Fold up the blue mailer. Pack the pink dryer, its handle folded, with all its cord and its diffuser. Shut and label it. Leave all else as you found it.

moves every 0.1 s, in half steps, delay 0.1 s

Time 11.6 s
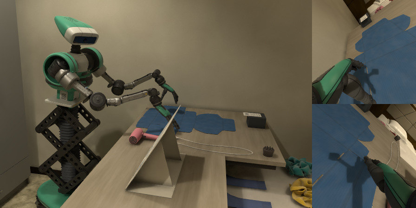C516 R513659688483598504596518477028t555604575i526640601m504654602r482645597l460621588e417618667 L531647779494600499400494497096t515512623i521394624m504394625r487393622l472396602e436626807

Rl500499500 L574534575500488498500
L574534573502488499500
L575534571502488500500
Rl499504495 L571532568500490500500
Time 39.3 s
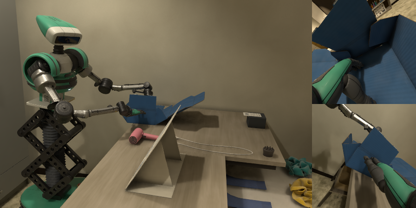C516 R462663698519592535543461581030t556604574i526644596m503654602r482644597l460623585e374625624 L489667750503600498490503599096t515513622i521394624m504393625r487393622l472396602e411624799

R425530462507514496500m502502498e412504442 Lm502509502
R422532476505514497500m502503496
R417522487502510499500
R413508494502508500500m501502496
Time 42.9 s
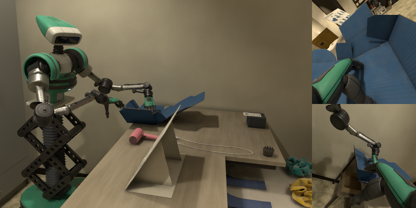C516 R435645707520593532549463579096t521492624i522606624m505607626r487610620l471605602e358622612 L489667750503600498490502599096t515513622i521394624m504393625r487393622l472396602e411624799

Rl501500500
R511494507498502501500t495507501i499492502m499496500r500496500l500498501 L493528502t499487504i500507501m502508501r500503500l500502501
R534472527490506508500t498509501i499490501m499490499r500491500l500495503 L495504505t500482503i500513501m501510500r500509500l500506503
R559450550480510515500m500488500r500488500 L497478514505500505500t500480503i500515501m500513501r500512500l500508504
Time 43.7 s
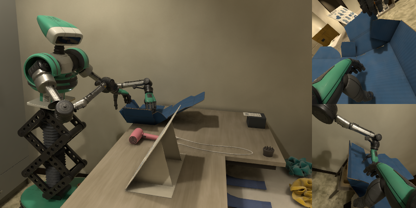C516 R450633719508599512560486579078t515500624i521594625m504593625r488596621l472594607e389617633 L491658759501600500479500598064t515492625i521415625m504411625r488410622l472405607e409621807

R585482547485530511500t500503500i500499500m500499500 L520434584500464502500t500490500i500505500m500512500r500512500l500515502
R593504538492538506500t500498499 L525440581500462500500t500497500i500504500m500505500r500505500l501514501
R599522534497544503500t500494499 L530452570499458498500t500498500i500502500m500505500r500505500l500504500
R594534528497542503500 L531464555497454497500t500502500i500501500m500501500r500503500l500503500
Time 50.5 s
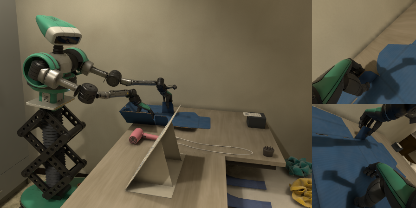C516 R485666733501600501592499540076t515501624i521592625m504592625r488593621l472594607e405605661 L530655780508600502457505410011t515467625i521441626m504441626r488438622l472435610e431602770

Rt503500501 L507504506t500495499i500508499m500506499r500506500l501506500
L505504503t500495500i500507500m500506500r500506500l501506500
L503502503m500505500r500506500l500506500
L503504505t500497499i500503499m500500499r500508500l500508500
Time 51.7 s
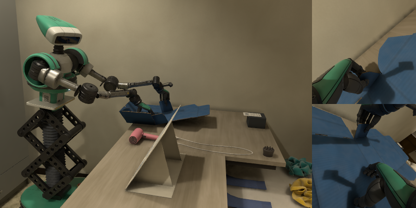C516 R485666733501600501592499540075t514500624i520589626m504592625r488593621l472594607e405605661 L522651782515599501455508411000t517459623i521446626m505449625r488452622l472451609e421619779

Rt501504500i501501500 L439500505498506491500
L447512507500506494500
L459518506499506496500t500472485i498524488
Rt501503501i501502500 L476518504
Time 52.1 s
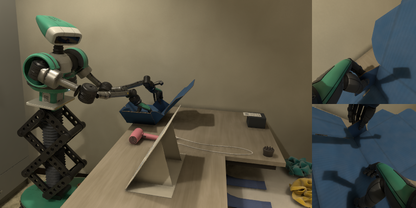C516 R485666733501600501592499540075t514501624i520590626m504592625r488593621l472594607e405605661 L511651784523597500452511413000t519458623i521445626m505450623r488453622l472451609e410630786

Lt498473485
Rt501502501
Rt501502500
hold
Ri500501500e493520504 Lt497473486m499506497
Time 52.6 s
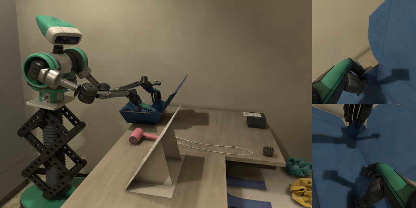C516 R485666733501600501592499540075t514501624i521590626m504592625r488593621l472594607e405605662 L510651784523597499452511413000t520459623i521445626m505451623r488453622l472451609e408631787

Re483538510
Re475552516
R497532497e469556523 Lt496473486
Re468554527
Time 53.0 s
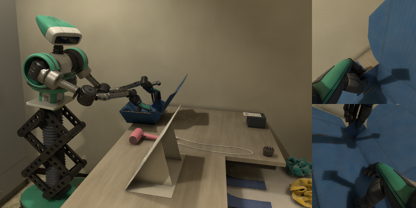C516 R485666733501600501592498540075t514500624i521590626m504592625r488593621l472594607e402612664 L510651784523597499452511413000t519459623i521445626m504451623r488453622l472451609e408631787

R495532495e465554530
R495532495497500503500t501502501i501502500e464550536
Re465544541 Lt495473486
R495534495e464538542
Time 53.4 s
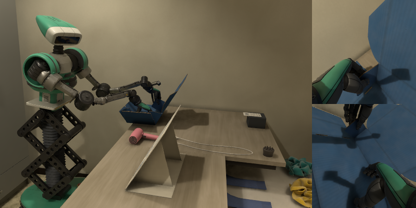C516 R485665733502600501592498540075t514501624i520590626m503592625r488593621l472594607e396620671 L510651784523597499452511413000t519459623i521445626m504451623r488453622l472451609e408631787

R495534495499500504500e464534544
Re470528538
R495536495t501503500 Lt494473486i497525488
Ri500499500
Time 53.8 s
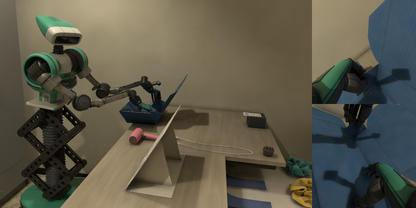C516 R485665733502600501592498540075t514501624i521591626m503592625r488593621l472594607e392624678 L510651784523597499452511413000t519459623i522445626m504451623r488453622l472451609e408631787

hold
Ri500500499
Rt501503501 Lt493473486
R495526495t501502501i500501500m501500501
R495500495t501497501i500505501m501504501r500504501l500503499e506498483
R497466495500498502500t501490500i500511500m501510501r500510501l500507497e517486465 L503512497
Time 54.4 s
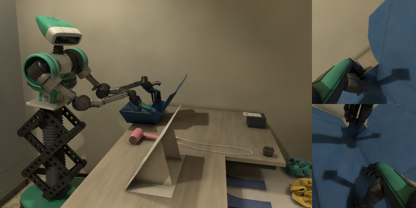C516 R485665733501600500592499540075t514502625i521592625m503593625r488593621l472594607e392624677 L510651784523597499452511413000t519459623i522445626m504451623r488453622l472451609e408631787

R496426499502492499500t501486498i500512499m501512500r500509500l500510495e529474450 Lt492474486
R491396502503486497500i500507499r500509499e536462441
R486388505503482495500i500504499m500505500e541450438
R485386500506480493500e538442433
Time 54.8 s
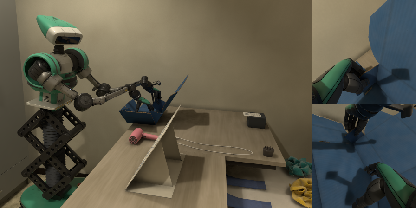C516 R483650733503600501589497545096t515489623i521604625m504606625r488605622l472603603e399617666 L510651784523597499452511413000t518459623i522445626m504451623r488453622l472451609e408631787

R484394483508478492500e522458429
R480408458511476488500e501484424
R477424428517476482500e476512407 Lt491474486
R476436407522476479500e455530402
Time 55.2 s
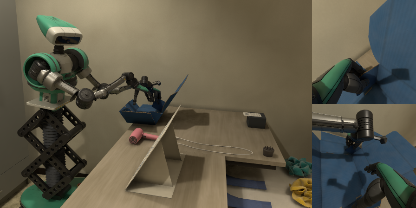C516 R479630729510599508580487558096t515488623i521605624m504607625r488607621l472603603e400613650 L510651784523597499452511413000t518459623i522445626m504451623r488453622l472451609e408631787

R477450395522474477500e442538405
R480464392522476477500
R483490390520482478500
R485514389519490482500
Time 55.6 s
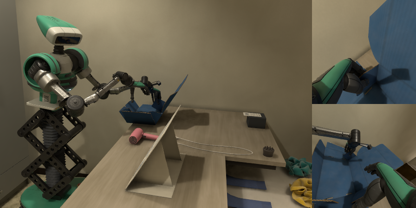C516 R474620707525593527565463567096t515488623i521605624m504607625r488607621l472603603e387620632 L510651784523597499452511413000t518459623i522445626m504451623r488453622l472451609e409631787

R485536389518494486500
R488548387518494486500
R487554389516494486500
R489556390516496486500
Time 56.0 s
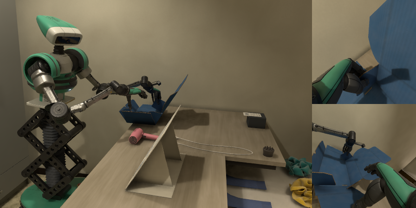C516 R471628686533586539557448564096t515488623i521605624m504607625r488607621l472603603e369625620 L510651784523597499452511413000t518459623i522445626m504451623r488453622l472451609e408631787

R488558396518496486500
R490566409518496486500
R493586438519496484500
R498596477518500486500
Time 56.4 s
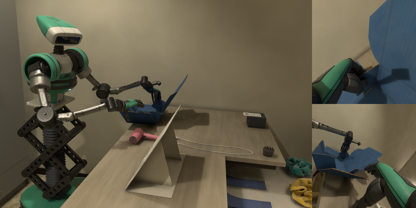C516 R469639669540577549550437559096t515488623i521605624m504607625r488607621l472603603e358631621 L510651784523597499452511413000t518459623i522445626m504451623r488453622l472451609e408631787

R503586530513504491500
R510554567505506495500 Lt490474486i497526487m501506497
R513510580498506501500
R514476576493506504500
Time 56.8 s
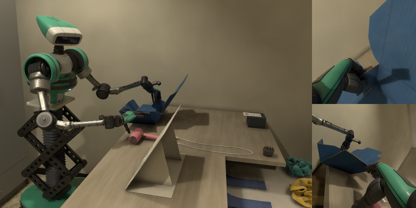C516 R471653675546571554547429552096t515488623i521605624m504607625r488607621l472603603e357638630 L510651784523597499452511413000t518459623i521445626m504451623r488453622l472451609e409631787

R515458572493506504500
R513458571493504504500 L499514498
R513462571492506506500 L494516499500502502500
R510470573492506508500 L490518499498500500500
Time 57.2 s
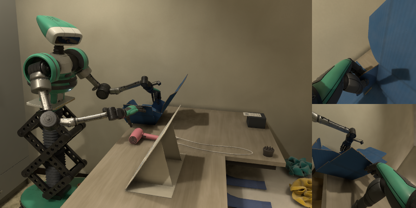C516 R473645690545575548552434554096t515488623i521605624m504606626r488607621l472603603e362635630 L510651784523597499452511413000t517459623i521445626m504451624r488453622l472451609e408631787

R510482575492508508500 L483522502499500498500
R507490568492508508500 L481526501499502498500e473514516
R502494550492506506500i501501500 L479528503499502498500
R499496529495506505500 L481530501497502497500
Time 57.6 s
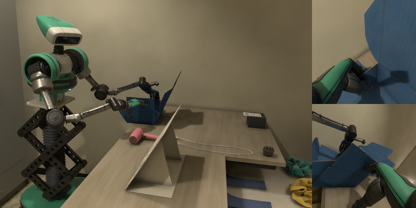C516 R475642703543580542558440555096t515488623i521605624m504606626r488607621l472603603e368635634 L507653785527596499452512413000t517459623i521445626m504451624r488453622l472451609e403634790

R497500512497504503500 L484534500497500497500
R497502505500504502500 L486538498499502498500
R497502503500504502500 L488544499499502498500
R497500503 L490544498499502498500
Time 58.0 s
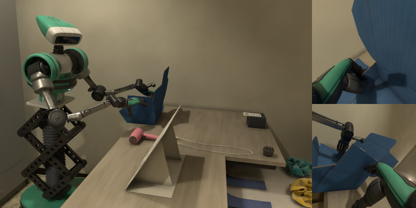C516 R473642706542582539561442554096t515488623i521606624m504606626r488607621l472603603e367637636 L503656786532595498453513413000t516459623i521445626m504450624r488453622l472451609e397637792

L497540497t504471484i499522489m501506496
hold
hold
R505504503
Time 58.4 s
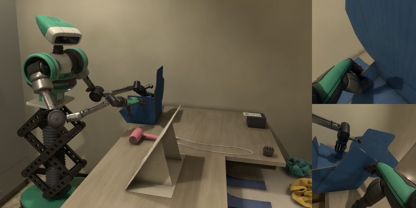C516 R473641706542582539562443554096t515488623i521606624m504606626r488607621l472603603e367637636 L502657785534594497453515413000t518457622i520444626m505449624r488453622l472451609e396638793

hold
Re511482474
R505502503498500500500e523456442
R506500501i499500500e533438428
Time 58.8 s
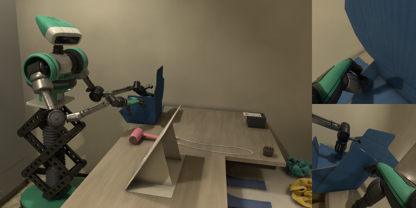C516 R473642707543582538562443554096t515488623i521606624m504606626r488607621l472603603e369633631 L501657785534594497453515413000t518456621i520443626m505449624r488453622l472451609e396638793

Ri499500500e534430432
Re533430442
R506500501i501500500e533430453
Re532432463
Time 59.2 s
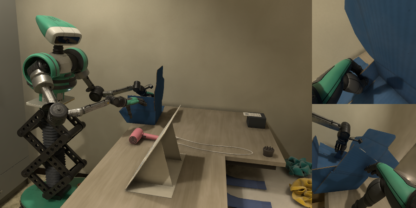C516 R473642706543582538562443554096t515488623i520605624m504606626r488607621l472603603e375620619 L501657785534594497453515413000t518456621i520443626m505449624r488453622l472451609e396638793

Re530436471
R505502503i501501500e527440476
Re525446482
R505500503500500500500e522450487
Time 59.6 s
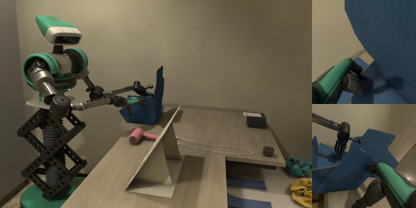C516 R473642706543582538562443554096t515488623i521605624m504606626r488607621l472603603e381608614 L501657785534594497453515413000t518456621i520443626m505448624r488453622l472451609e396638793

Ri500502499e519454490
Re518456494
Re517460496
Ri501504499e517462498
